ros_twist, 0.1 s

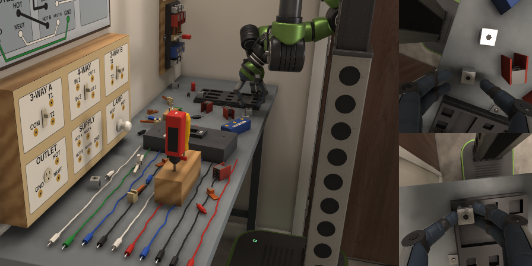R 206 -244 894, -17 4 -98, 1 100 4, 20, tips 0 -18 145, 12 19 146, -12 19 146. L 205 -54 904, -3 -2 -100, 95 31 -3, 43, tips 0 31 145, 12 -30 146, -12 -29 146. Base. Camera -35 1703 1492, 22 -90 -38, -97 -25 4

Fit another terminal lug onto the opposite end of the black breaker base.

right_twist: {linear: {x: 0.000, y: 0.000, z: 0.000}, angular: {x: 0.00, y: 0.00, z: 0.00}}
right_gripper: {position: 0.005}
right_thumb: {thumb_x: 0.000, thumb_y: 0.000, thumb_z: 0.000}
right_index: {index_x: 0.000, index_y: -0.010, index_z: -0.002}
right_middle: {middle_x: 0.000, middle_y: -0.010, middle_z: -0.002}
left_twist: {linear: {x: 0.006, y: -0.002, z: -0.055}, angular: {x: 0.00, y: 0.00, z: -0.10}}
left_gripper: {position: 0.034}
left_thumb: {thumb_x: 0.000, thumb_y: -0.010, thumb_z: 0.000}
left_index: {index_x: 0.000, index_y: 0.010, index_z: 0.000}
left_middle: {middle_x: 0.000, middle_y: 0.010, middle_z: 0.000}
cmd_vel: {linear: {x: 0.000, y: 0.000}, angular: {z: 0.00}}
